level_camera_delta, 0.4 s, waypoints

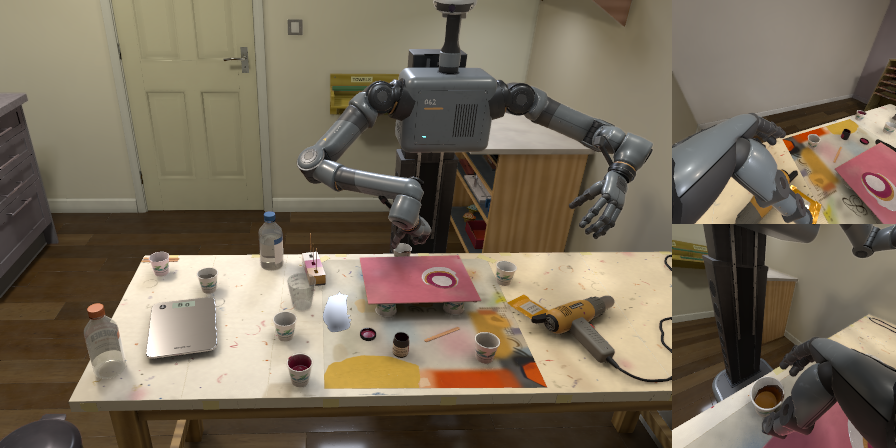R 226 824 1409, -23 91 36, 84 0 55, 70, tips 17 4 124, 28 90 125, 6 90 125, -13 40 67. L 634 629 1215, -61 79 6, 10 0 100, 96, tips 17 13 122, 29 -106 123, 6 -107 125, -18 -107 121. Base. Camera 1683, 1 48 88, 100 -1 0

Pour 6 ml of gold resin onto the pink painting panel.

R500522518500501500501t500500500i500499500m500500500r500500499 L500500500 B500500500
